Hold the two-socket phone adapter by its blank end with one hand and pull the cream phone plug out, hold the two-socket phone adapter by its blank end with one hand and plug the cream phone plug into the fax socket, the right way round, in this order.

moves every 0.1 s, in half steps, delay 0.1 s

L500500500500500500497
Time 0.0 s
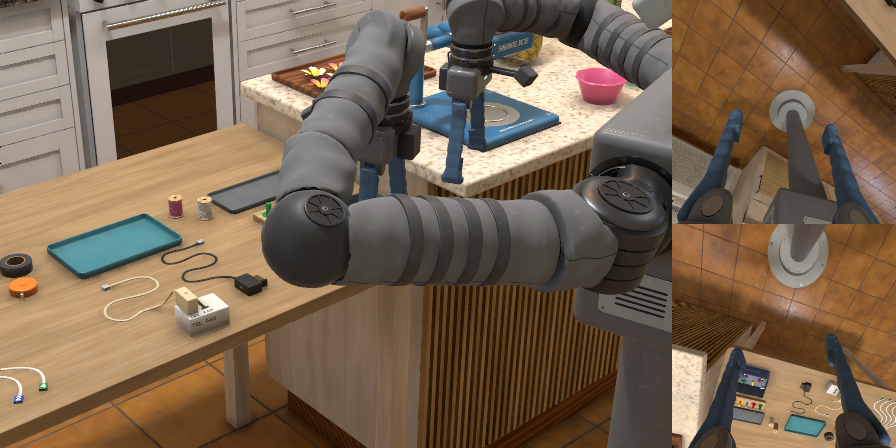C527 R553686656500600500463500407124e606644717 L517676576500600500537500593124e496635499

R494502500498504502500 L496502504
R484506501496512504495 L487506511502504502490
R464512504492524505500 L470512524506506504500
R444518504487540509494 L453518539508510507480
R422524505483554513500 L436526556511514509500
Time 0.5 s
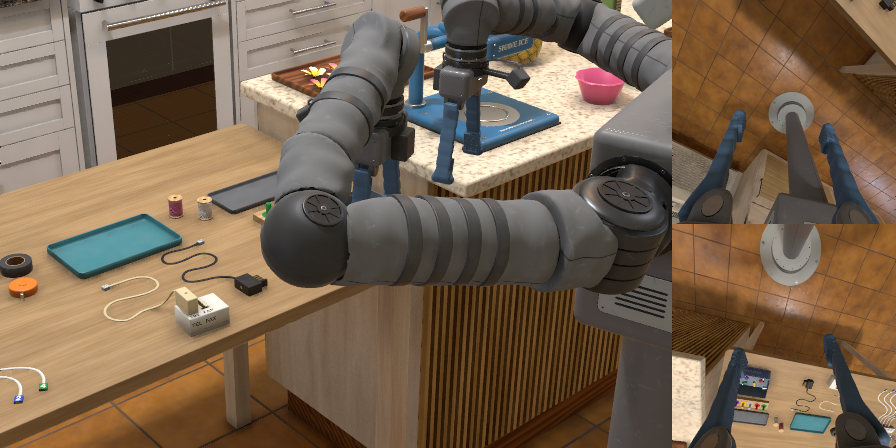C527 R549687657498600497454496411114e606646717 L514678579499600502539499592105e496636499

R405530508479564517495 L423534569513518511490
R397534509475570516500e485586489 L413538576515520513500
R393536509473574516495 L409542578515522515491
R393540509469574514500 L408544580515522515500
R393542509467572514494 L410546578515520517490
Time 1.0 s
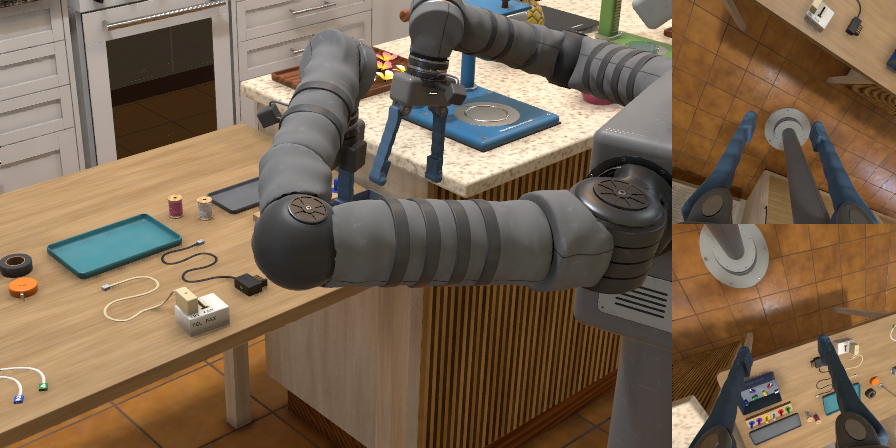C527 R527694658482597484418476448103e602661715 L496686595492599512553494585085e493640505

R393544509463570512500 L410548578515520517500
R391546509461570509495e485600459 L411550576515520517491
R391550507457570507500 L413552576513520517500
R393554507455568507495 L415556574513518517491
R393556509454566505500 L415558574513518519500
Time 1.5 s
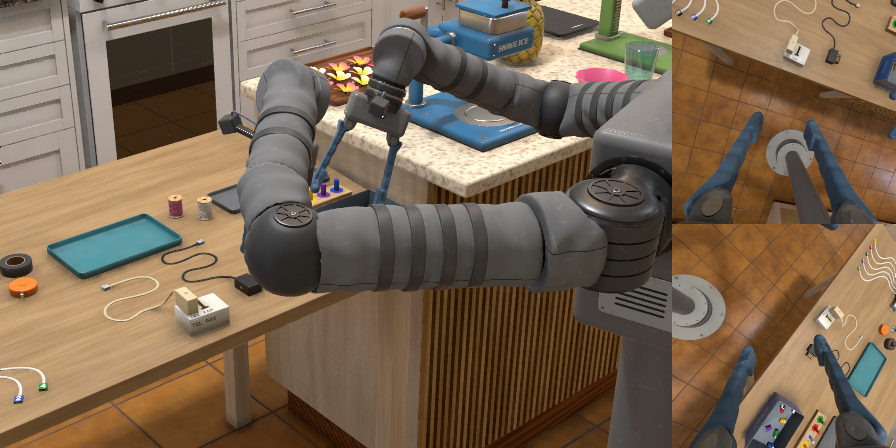C527 R503705660464588470407464508088e597681707 L476697612483596524566493574060e490646513

R393558509452564503495 L417560573513518519491
R391558509448562500500e478566438 L417560573513518519500e495552540
R393560509446560498496 L419562573513518517493
R397564509446556498500 L421564569511516517500e497540544
R402568503450550499500 L426568563511514517497e499530544
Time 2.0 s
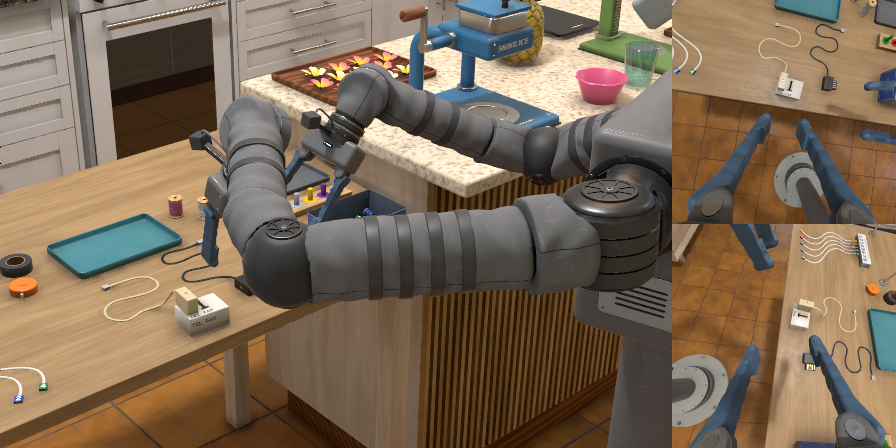C527 R479718662448575459424480562078e592697693 L457711629476591534577496564041e488656523

R414572498460540499500 L438570556509510515500
R426576491472530500500 L451574549507508511500
R443578484484518501500 L463574540e503528538
R455574481494510502497 L474566530504502504500e504520532
R469560480 L485552519
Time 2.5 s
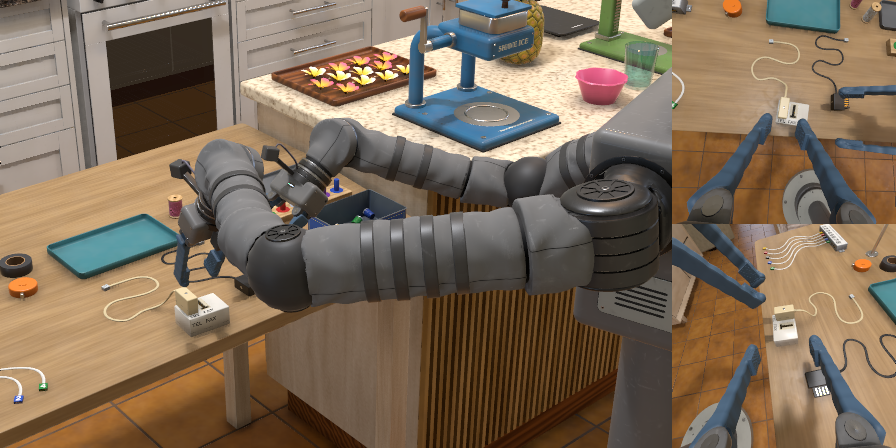C527 R461735661439565455441500581078e584704678 L445727640472587540581499558038e489664534

R479542485 L491538513
R489524491 L495522508
R494510498500500500500 L498510504
hold
hold
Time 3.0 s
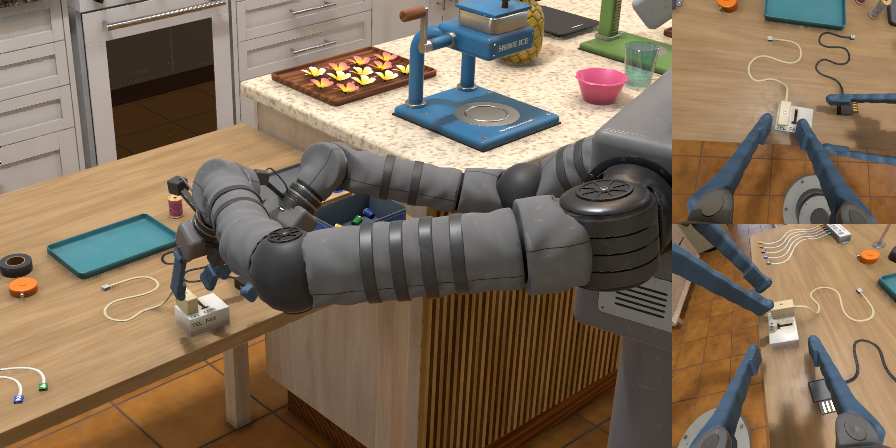C527 R458742658438564455442500581075e581705672 L443734642471587541581500558038e489666538

R500500500
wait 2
R494506496 L498506504
R487514489 L493514508
R473524480 L489528515
R468530476500502500500 L485536519500502500500e504508530
R466532476 L485540519e504504532
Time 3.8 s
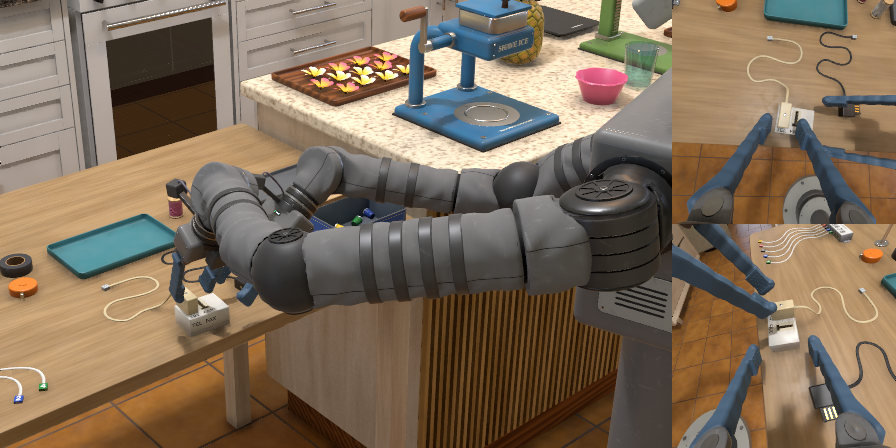C527 R456744657438564455442500581075e578703670 L442736644471587541581500558038e489668539

R469530478 L487536517e504500530
R477522484 L491526511e502500522
R487514489 L493516508
R494508496
hold
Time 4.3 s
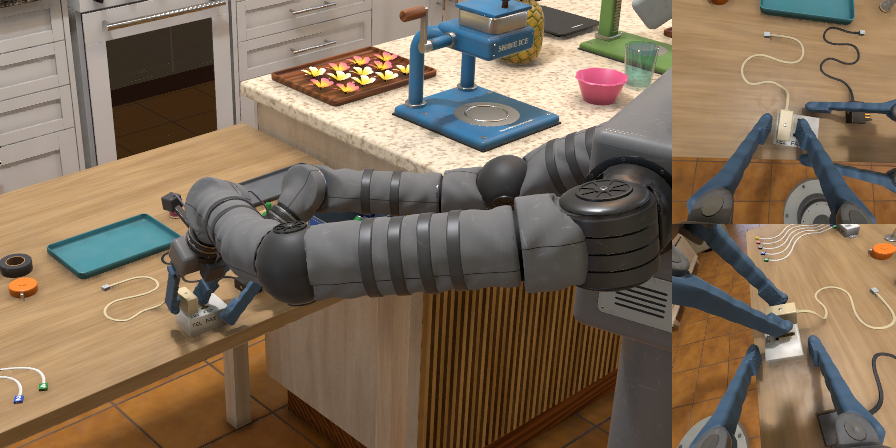C527 R450750652438564455442501582075e571697664 L440743647472587541582500557038e490668546

hold
R500500500500500500460 L500500502500500500462
R500500500500500500460
R500500500500500500460
R500500500500500500460
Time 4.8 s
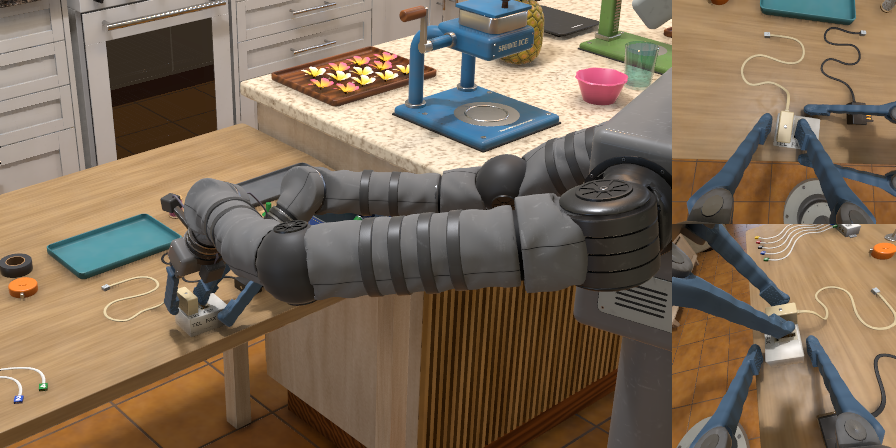C527 R449751652438564456442500582059e571697663 L439744648472587541582500557038e490669546

R500500500500500500490
R500500502500500500490 L500500498
R500500502500500500490
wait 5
R500506500
R500512500
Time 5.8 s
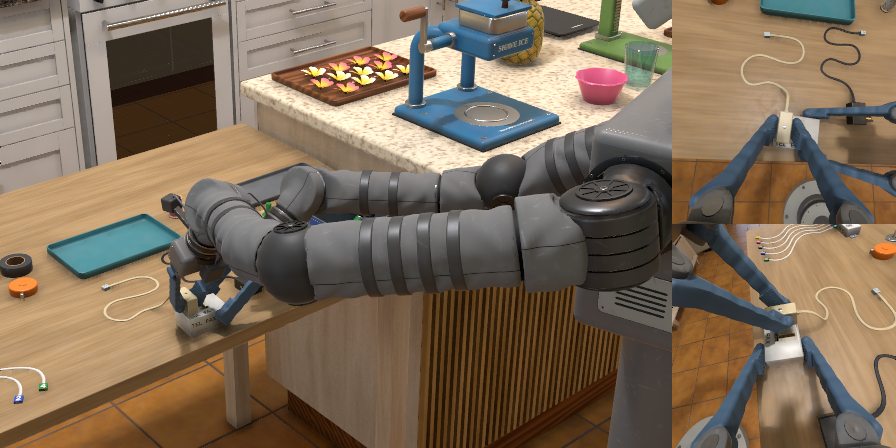C527 R449751652438564455442500582054e571697663 L439744648472587541582499557018e490669546

R502522498
R502532496 L500498500
R502538496 L500494500
R502540496 L498486500
L498478500e496478498
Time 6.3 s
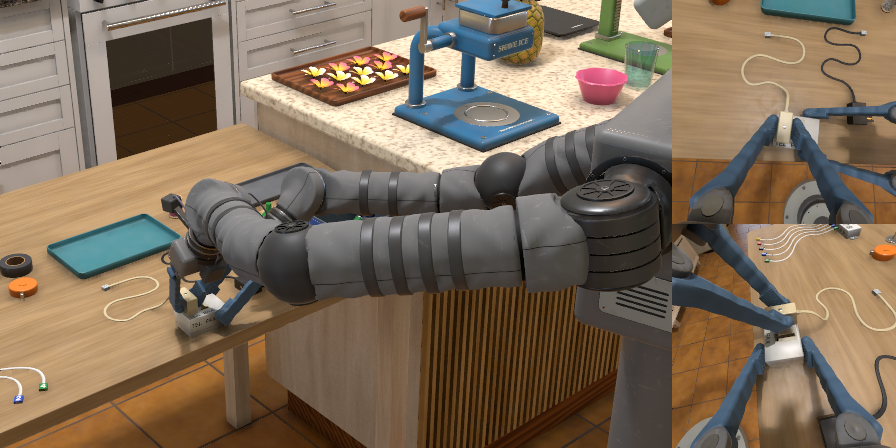C527 R449751652437563455442500581054e570696663 L439744647471586541582500558018e490669546

L500470502
R506540498 L502464502500500500500
R506538498 L506462504
R506532500 L513478509
R506526500 L521494515
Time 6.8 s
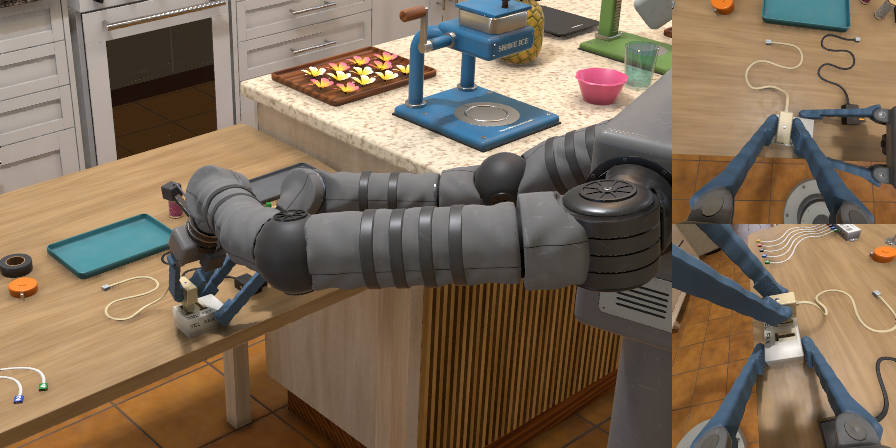C527 R448751651437563455442500581054e570696663 L440738647471586541582500558018e490665545

R506524500 L523502520
R506522500 L523504520
L515506513
hold
hold
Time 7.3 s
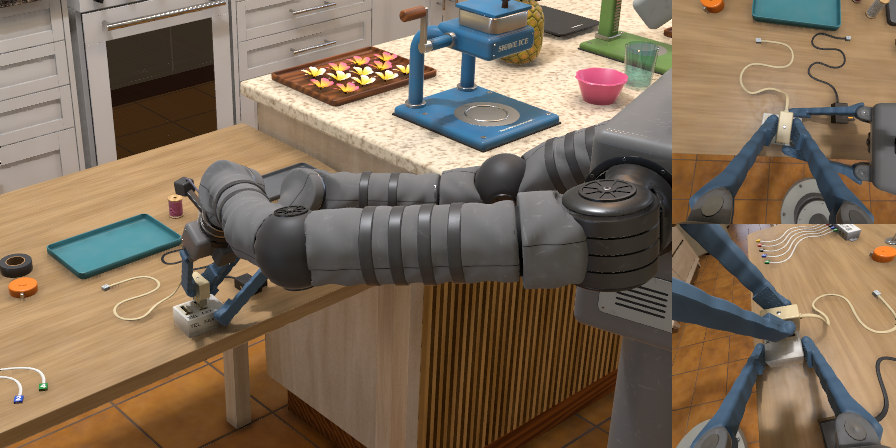C527 R448751651437563455442500581054e570696663 L444738651471587541582500558018e490664547

R506522502 L500502500
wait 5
L498502500
hold
L498502502
hold
hold
hold
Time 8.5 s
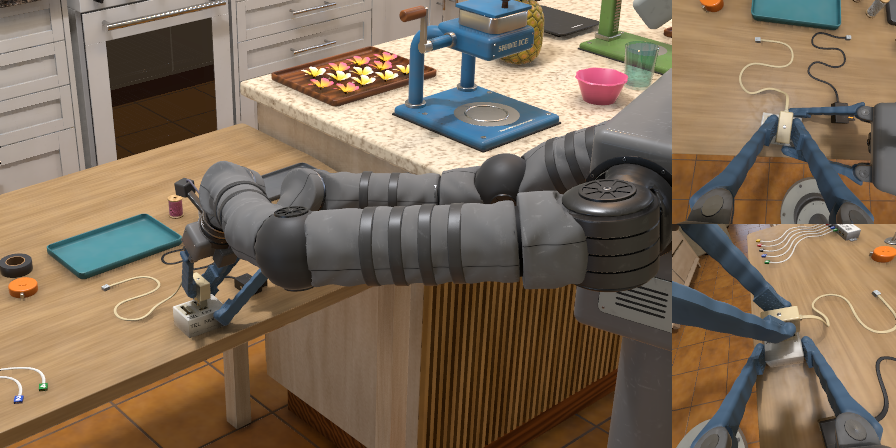C527 R448751651437563455442500581054e570697663 L444739651471587541582500558018e490664547

L498500500
L498502500
L496504500
L498508500500500498500
L498512500
L500512500
L500512500
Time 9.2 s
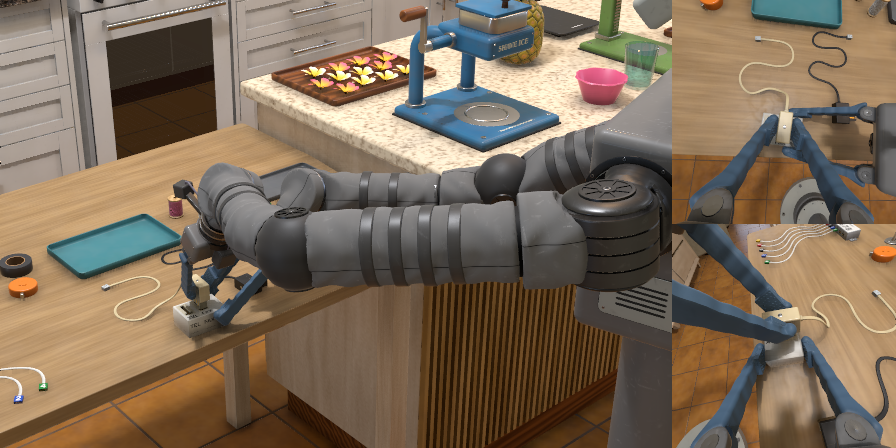C527 R448751651437563455442500582054e570697663 L444740651472587541582499558018e490665548

L500510500
hold
hold
hold
L500512500
L500518500
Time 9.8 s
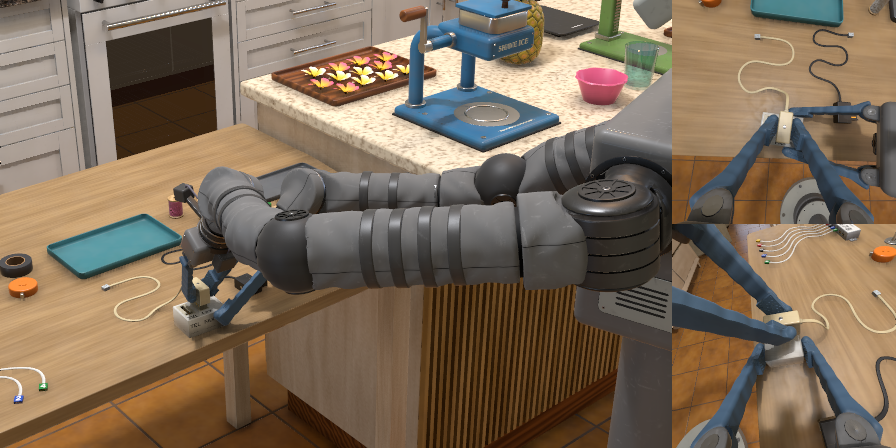C527 R449751651437563455442500582054e570696663 L444741651472587541582499558018e490666548

L500528498
L502536498
L502538498
L502542498
L504536496
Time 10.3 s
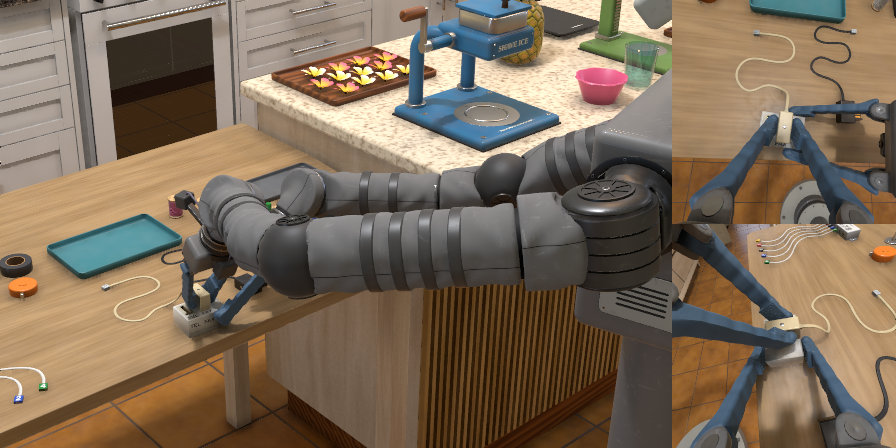C527 R449751651436563455442500582054e570696663 L444744651471586542582500558018e490667548

L502534496
L502524498
L500512498
L500504500
L500498500
L500496500
hold
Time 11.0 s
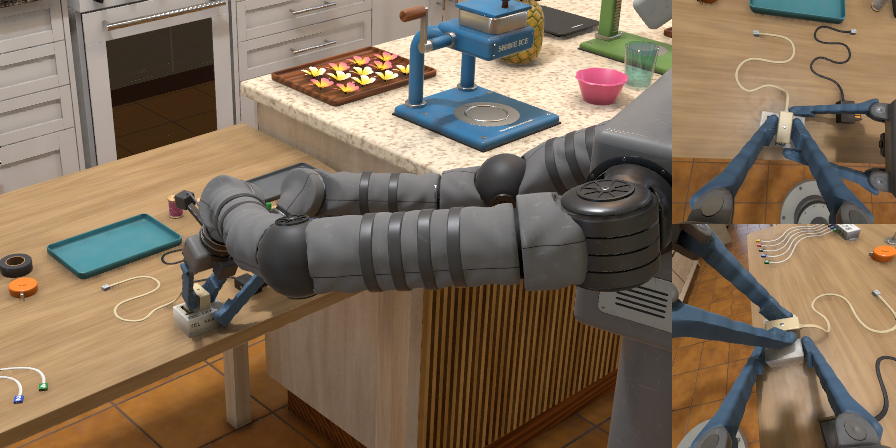C527 R449751651437563455442500582054e570697663 L444744651471586542582499558018e490667548

hold
R502512502 L500498500
R500504502502500496522 L498500500498500500512
R500502500
R500502500
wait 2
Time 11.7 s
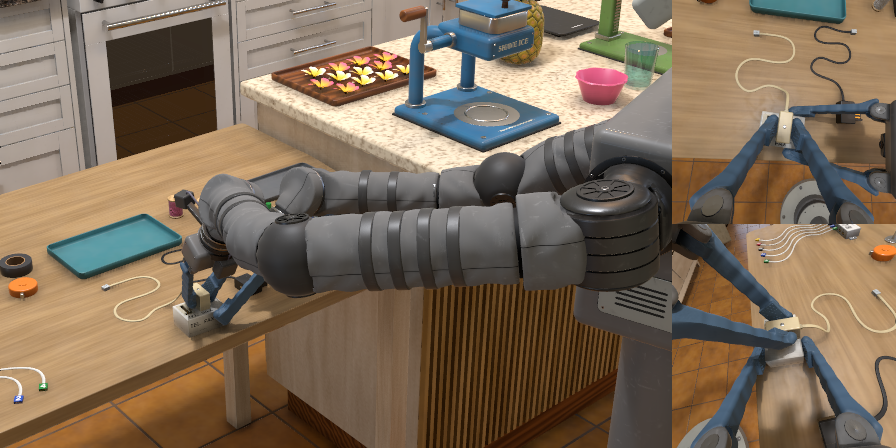C527 R448751652437563455442500582054e570696663 L444744651471586541582500558020e490667548

hold
R500498500 L502498500
R506492504 L504490496
R513482511 L507478492
R527468520e536540527 L509458485
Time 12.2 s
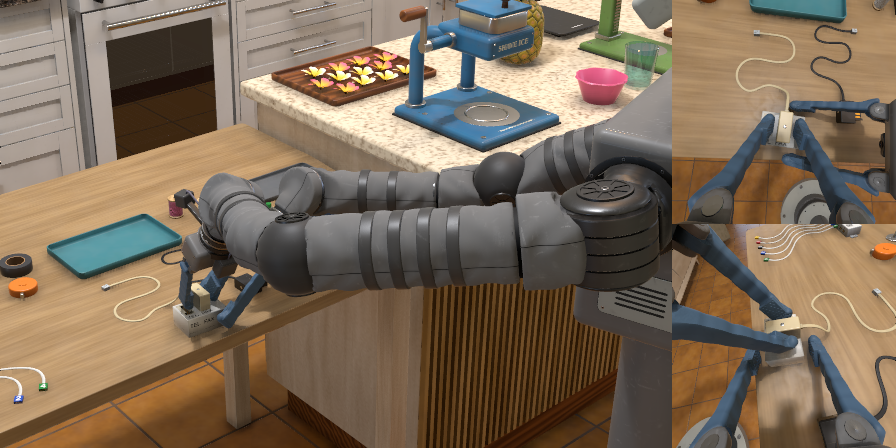C527 R449750652438564456442500582076e570696663 L444743651471587541582500558030e490667548

R536454525 L513440479
R542436531 L520422473
R544428531 L522414471
R538434525 L520422473500500498500
R529450518 L515440479
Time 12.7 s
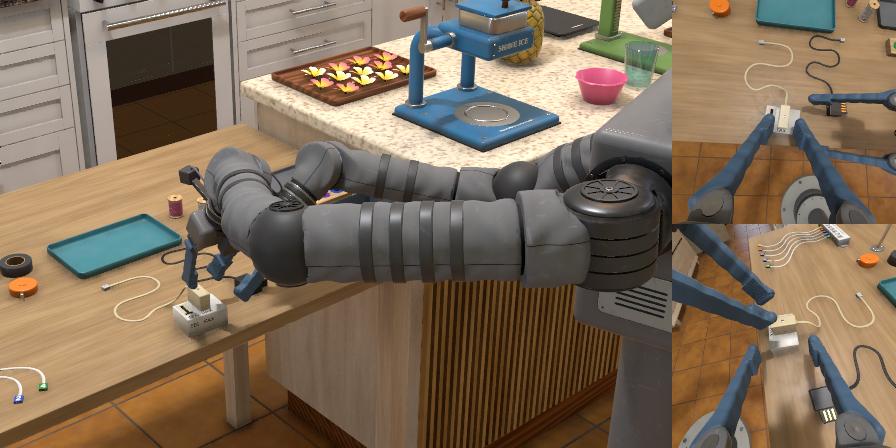C527 R456739657437564456443500582076e579704672 L448729646471586541582500558030e488658540

R515470509 L509466489
hold
hold
hold
hold
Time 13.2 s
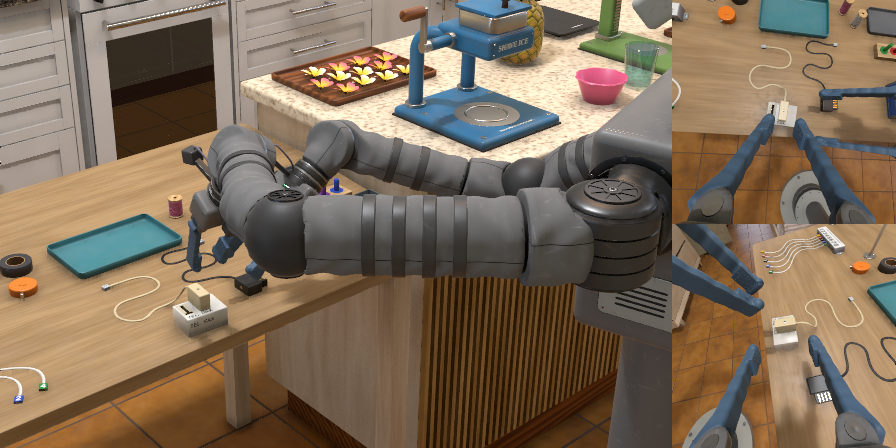C527 R460732660438564456442500582076e583704676 L450722643472587541582499558030e488654536

hold
hold
hold
hold
hold
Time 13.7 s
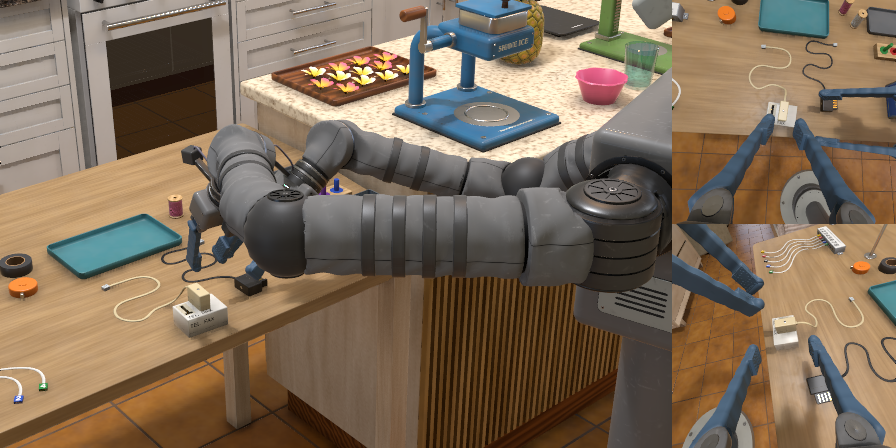C527 R460732660438564456442500582076e582704676 L450721643472587541582499558030e488653536

hold
hold
hold
hold
hold
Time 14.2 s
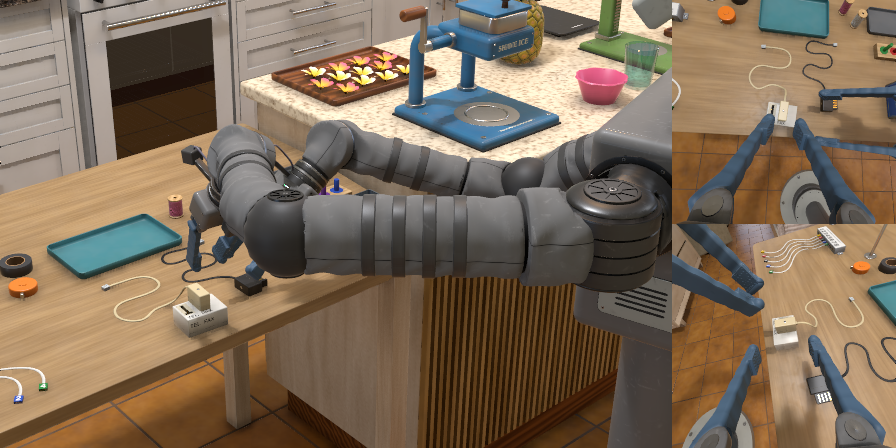C527 R460732660438564456442500582076e582704676 L450721643472587541582499558030e488653536

done
